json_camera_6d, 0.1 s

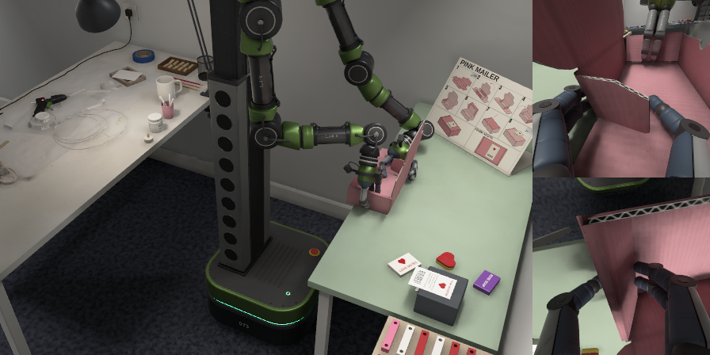R 347 76 1925, 18 76 63, 50 -62 60, 32, tips 0 -24 144, 12 25 146, -12 25 146. L 469 -10 2051, -22 75 -63, -95 -2 32, 73, tips 0 46 146, 12 -44 146, -12 -45 147. Base. Camera 2052, 0 -80 -60
{"right": {"position": [0.347, 0.076, 1.925], "rotation": [-0.846, -0.206, 0.492, 0.502, -0.619, 0.604], "gripper": 0.032, "thumb": [0.000, -0.024, 0.144], "index": [0.012, 0.025, 0.146], "middle": [-0.012, 0.025, 0.146]}, "left": {"position": [0.469, -0.010, 2.051], "rotation": [-0.226, -0.666, -0.711, -0.949, -0.015, 0.315], "gripper": 0.073, "thumb": [0.000, 0.046, 0.146], "index": [0.012, -0.044, 0.146], "middle": [-0.012, -0.045, 0.147]}, "base": [0.000, 0.000, 0.000]}

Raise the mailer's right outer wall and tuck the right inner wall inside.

{"right": {"position": [0.347, 0.077, 1.925], "rotation": [-0.846, -0.207, 0.491, 0.502, -0.619, 0.604], "gripper": 0.014, "thumb": [0.000, -0.019, 0.144], "index": [0.012, 0.019, 0.145], "middle": [-0.012, 0.019, 0.145]}, "left": {"position": [0.464, -0.003, 2.058], "rotation": [-0.257, -0.648, -0.717, -0.942, 0.001, 0.337], "gripper": 0.092, "thumb": [0.000, 0.065, 0.143], "index": [0.012, -0.044, 0.146], "middle": [-0.012, -0.045, 0.147]}, "base": [0.000, 0.000, 0.000]}
